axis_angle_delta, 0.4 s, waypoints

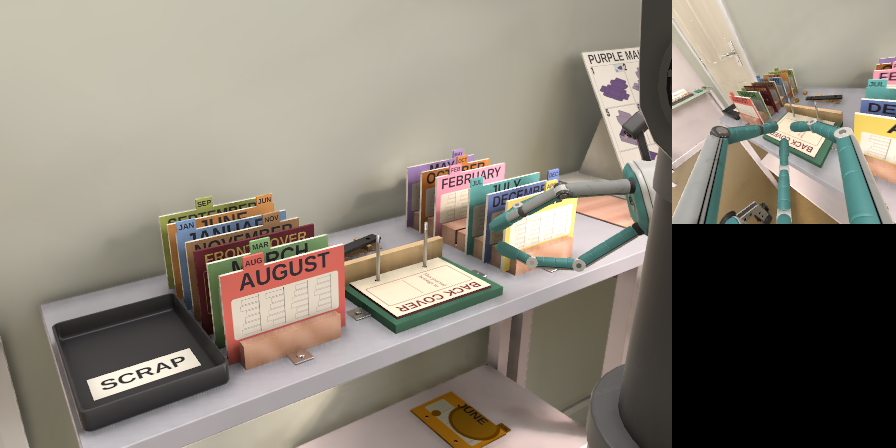R 370 -245 884, 65 69 -32, 31 -63 -71, 21, tips 0 -17 199, 15 9 200, -14 8 200. Base. Camera -93 255 1144, 81 -47 -35, -51 -86 -2

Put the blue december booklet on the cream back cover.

position: 3.0 -2.8 3.0; rotation: -0.65 -0.13 0.75 29.6; gripper: 2.1; thumb: 0.0 0.0 0.0; index: 0.0 0.0 0.0; middle: 0.0 0.0 0.0
